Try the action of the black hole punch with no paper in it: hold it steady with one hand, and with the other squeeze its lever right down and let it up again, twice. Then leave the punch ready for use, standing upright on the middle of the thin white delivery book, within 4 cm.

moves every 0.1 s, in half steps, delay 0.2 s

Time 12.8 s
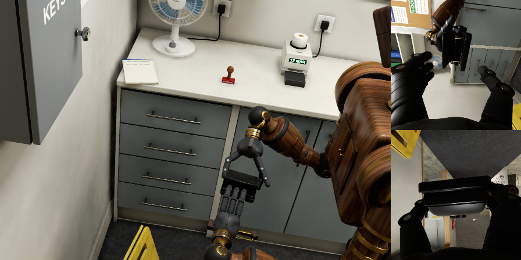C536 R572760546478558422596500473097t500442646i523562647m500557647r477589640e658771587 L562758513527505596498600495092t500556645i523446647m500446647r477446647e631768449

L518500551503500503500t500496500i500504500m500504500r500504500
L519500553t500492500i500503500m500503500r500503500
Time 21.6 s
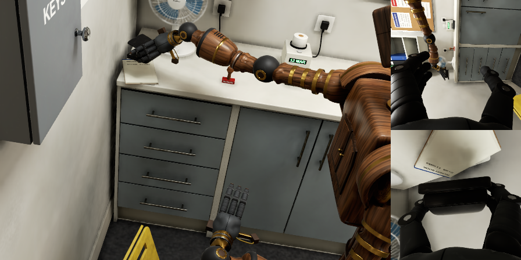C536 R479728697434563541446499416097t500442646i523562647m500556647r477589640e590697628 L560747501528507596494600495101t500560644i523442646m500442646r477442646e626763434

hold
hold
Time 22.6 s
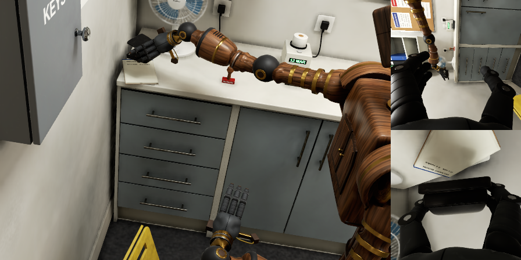C536 R478728696434563541447499416097t500442646i523562647m500556647r477589640e590698628 L560747501529507596494600495101t500560644i523442646m500442646r477442646e626763434

R502540499e500544500 L499542498e498540501
R500548500e500546500 L499550498e501542502
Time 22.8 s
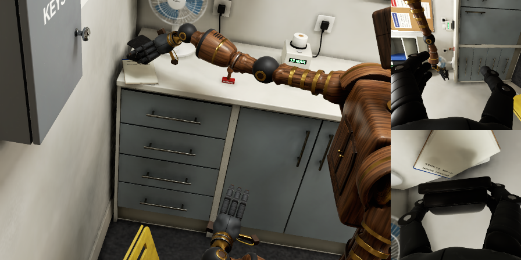C536 R479731696434563541447499416097t500442646i523562647m500556647r477589640e590701628 L560751501529507596494600495101t500560644i523442646m500442646r477442646e626767434

R500546500e500546500 L502548499e502544504
R502540499t500534499i500462500e500544500 L502544499e501544502
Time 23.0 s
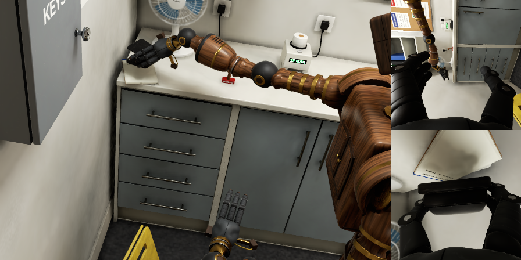C536 R478737696434563541447500416097t500442646i523562647m500556647r477589640e590706628 L560756501529507596494600495101t500560644i523442646m500442646r477442646e626771434

R502536499e500544500 L502540499e500542500
R502534499e500544500 L502536499e498542501
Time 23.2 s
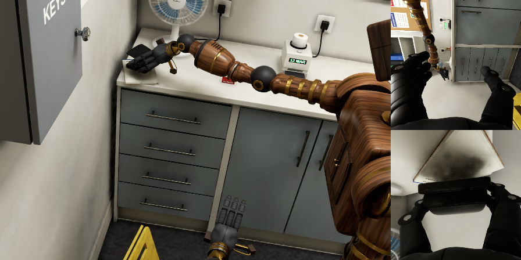C536 R478742696434563541447499415097t500442646i523562647m500556647r477589640e590711628 L560761501529507596494600495101t500560644i523442646m500442646r477442646e626776435

R502524499e500540500 L502528499e497540497
R502510499 L502514499e497522497
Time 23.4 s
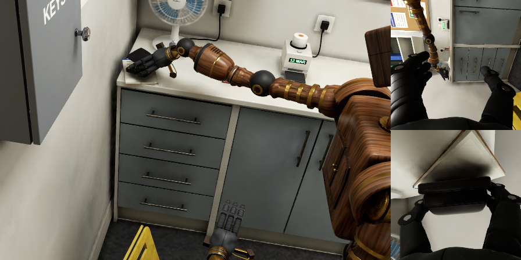C536 R478747696434563541447499415097t500442646i523562647m500556647r477589640e590716628 L560766501529507596494600495101t500560644i523442646m500442646r477442646e626781434

hold
L500498500
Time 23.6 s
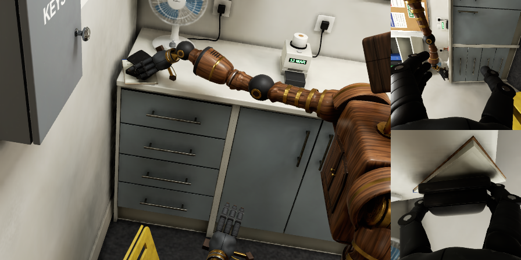C536 R478748696434563541447499415097t500442646i523561647m500556647r477589640e590719628 L560768501529507596494600495101t500560644i523442646m500442646r477442646e626784434

hold
hold
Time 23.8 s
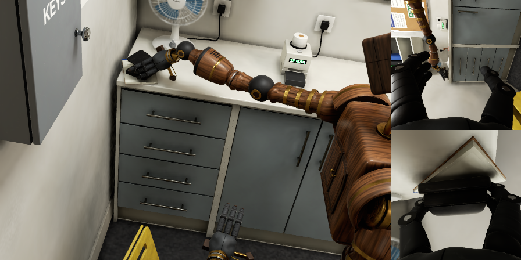C536 R478748696434563541447499415097t500442646i523561647m500556647r477589640e590719628 L560767501529507596494600495101t500560644i523442646m500442646r477442646e626784434

R502504499
R500508500t500526500i500471501m500475499
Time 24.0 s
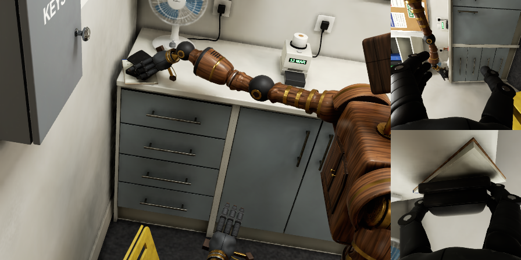C536 R478748696434563541447499415097t500442646i523561647m500556647r477589640e590719628 L560768501529507596494600495101t500560644i523442646m500442646r477442646e626784434

Rt500509501i500490502m500491501
Rt500499500i500501500m500501500
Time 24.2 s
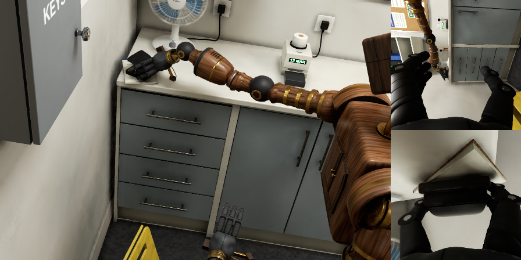C536 R478749696434562541447499415097t500441646i523561647m500557647r477589640e590719628 L560767501529507596494600495101t500560644i523442646m500442646r477442646e626784434

Rt500498500i500502500m500502500
Rt500497500i500503500m500503500
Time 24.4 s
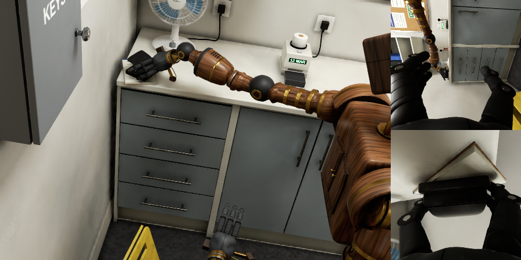C536 R478749696434562541447499415100t500440645i523563647m500558647r477589640e590719628 L560767501529507596494600495101t500560644i523442646m500442646r477442646e626784434

Rt500497501i500504501m500504501
Rt500487500i500509500m500514500r500507495
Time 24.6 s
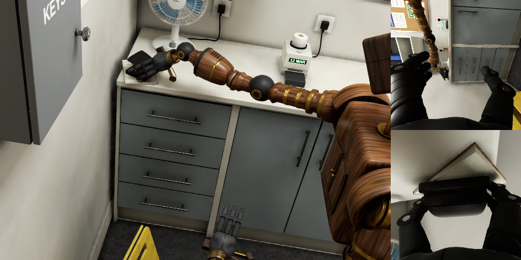C536 R478749696434563541447499415105t500437645i523565647m500560647r477589640e590718628 L560768501529507596494600495101t500560644i523442646m500442646r477442646e626784434

Ri500511499r500509493
Rt500490499i500510498m500510499r500507495
Ri500506499r500504497
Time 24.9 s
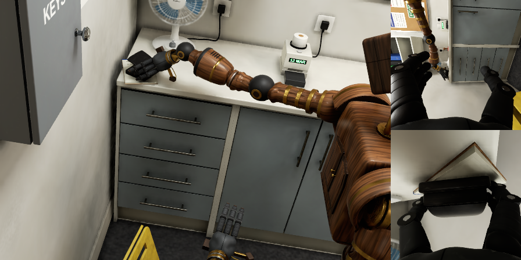C536 R478749696434563541447499415119t500431646i523570647m500568647r477591638e590718628 L560768501529507596494600495101t500560644i523442646m500442646r477442646e626784434

Rt500498500i500499500m500501500r500504497
Ri500497501r500504496
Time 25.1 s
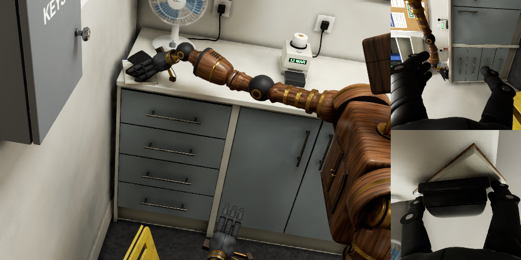C536 R478749696434563541447499415126t500425645i523577646m500574646r477595636e590718628 L560768501529507596494600495101t500560644i523442646m500442646r477442646e626784434

R504498498i500496501r500504496
R513488494r500504496
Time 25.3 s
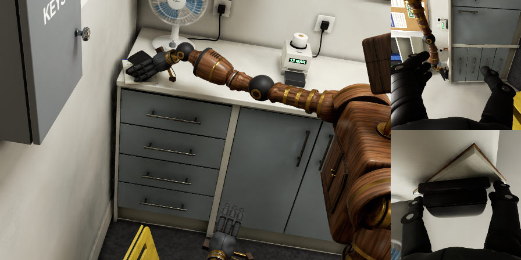C536 R478749696434563541447499415126t500424645i523577646m500574646r477597634e590718628 L560768501529507596494600495101t500560644i523442646m500442646r477442646e626784434

R526476489500502500500r500507493
R534466479r500508493
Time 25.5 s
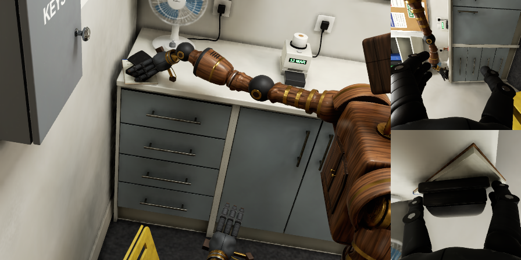C536 R479749696434563541447500415126t500424645i523575646m500574646r477596635e591722628 L560768501529507596494600495101t500560644i523442646m500442646r477442646e626784434

R544462470500500500500
R557454465500498496500r500504496
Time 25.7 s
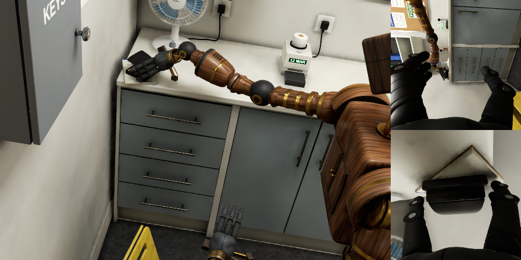C536 R482746694435563542446500416126t500424645i523574647m500574646r477598634e594729629 L560768501529507596494600495101t500560644i523442646m500442646r477442646e626784434

R565444459499498494500
R568442460497500493500r500501499
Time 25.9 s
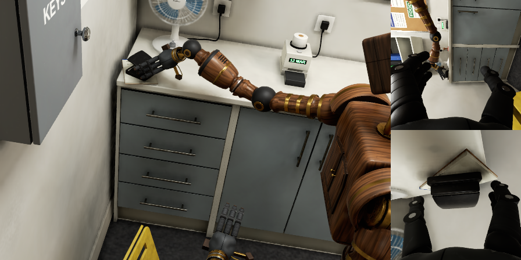C536 R488741690435563542446500416126t500424645i523574647m500574646r477602630e598736631 L560768501529507596494600495101t500560644i523442646m500442646r477442646e626784434

R564448461497500493500r500504497
R552458469497500493500r500504496
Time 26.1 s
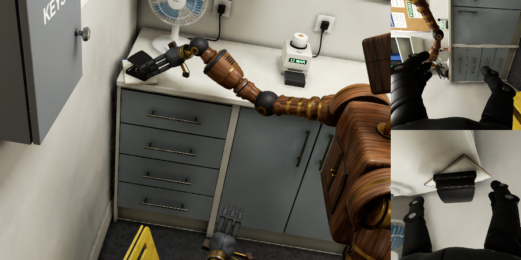C536 R495735686436565542446501416126t500424645i523574647m500574646r477600632e602739633 L560768501529507596494600495101t500560644i523442646m500442646r477442646e626784434

R536470478498498494500r500502498
R519482488498498496500
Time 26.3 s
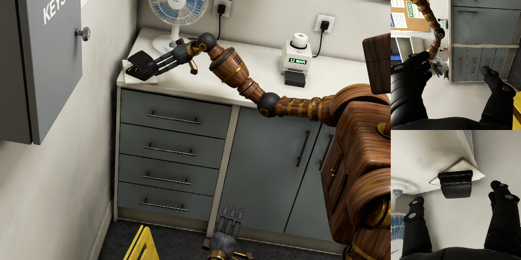C536 R502729681438567541446502416126t500424645i523574647m500574646r477602630e604740634 L560768501529507596494600495101t500560644i523442646m500442646r477442646e626784434

R507492497
hold
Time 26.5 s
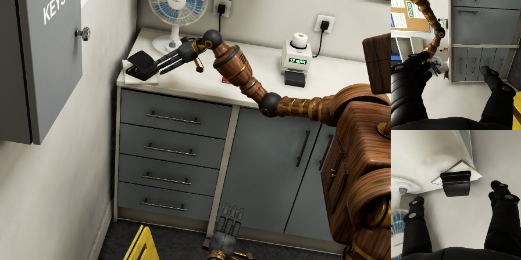C536 R505727679438568540447502415126t500424645i523574647m500574646r477603629e605740635 L560768501529507596494600495101t500560644i523442646m500442646r477442646e626784434

hold
hold
